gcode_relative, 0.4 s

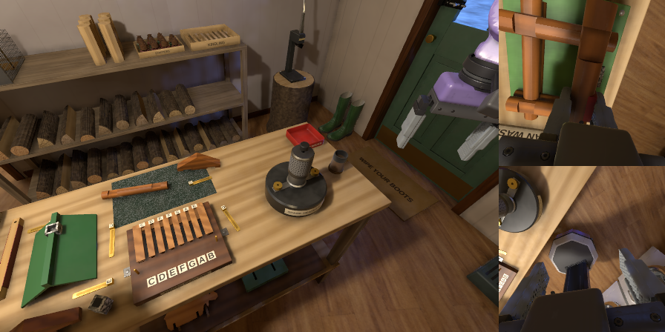R 480 -300 1208, 0 0 -100, -22 -97 0, 94. L 42 735 972, 0 0 -100, -87 -50 0, 28. Base. Camera 130 8 1488, 68 7 -73, 10 -100 0

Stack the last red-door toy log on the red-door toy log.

T2 G91 G1 X-1.0 Y-0.8 Z-31.7 A0.0 B0.0 C0.0 S18.7
